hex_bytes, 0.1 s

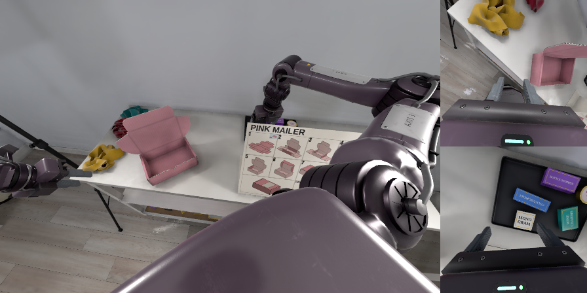R 203 504 511, -2 99 15, 98 0 18, 98. L -454 446 206, 20 90 39, 81 -37 46, 41. Base. Head -33 53. Camera 612, 0 80 60, 100 0 0

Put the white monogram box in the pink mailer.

7D58778647CF82191A1FB800800800800800800A1B800800800800800
